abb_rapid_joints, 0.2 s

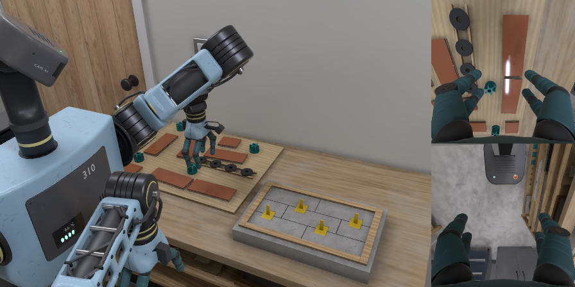R joints 91 23 -80 128 98 -98 15, 284 -20 211, 0 0 -100, 0 100 0, 112, tips 19 -66 131, 19 66 131, -19 66 131, -19 -66 131. L joints 130 28 94 130 -106 -52 -60, 59 528 113, 2 -2 -100, 0 -100 2, 69, tips 19 43 131, 19 -43 131, -19 -43 131, -19 43 131. Torso joints 747. Base. Camera 676 -406 832, -44 73 -52, 88 47 -7
T_ROB_R: MoveAbsJ [91.3,23.5,-79.6,127.7,97.8,-97.8,14.9], vmax, fine, tool0;
T_ROB_R: g_MoveTo 111.7;
T_ROB_R: Set_thumb [18.6,-65.8,131.2];
T_ROB_R: Set_index [18.6,65.7,131.2];
T_ROB_R: Set_middle [-18.6,65.7,131.2];
T_ROB_R: Set_ring [-18.6,-65.7,131.2];
T_ROB_L: MoveAbsJ [130.3,27.7,94.2,130.0,-106.0,-51.8,-60.4], vmax, fine, tool0;
T_ROB_L: g_MoveTo 69.3;
T_ROB_L: Set_thumb [18.6,42.6,131.0];
T_ROB_L: Set_index [18.6,-42.9,130.9];
T_ROB_L: Set_middle [-18.6,-42.6,131.0];
T_ROB_L: Set_ring [-18.6,42.5,131.0];
Set_torso [747.3];
Set_base [0.0,0.0,0.0];

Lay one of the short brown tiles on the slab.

T_ROB_L: MoveAbsJ [133.2,38.3,84.4,129.3,-104.4,-52.7,-73.7], vmax, fine, tool0;
T_ROB_L: g_MoveTo 69.4;
T_ROB_L: Set_thumb [18.6,42.8,131.0];
T_ROB_L: Set_index [18.6,-43.0,131.5];
T_ROB_L: Set_middle [-18.6,-42.9,131.0];
T_ROB_L: Set_ring [-18.6,42.9,131.0];
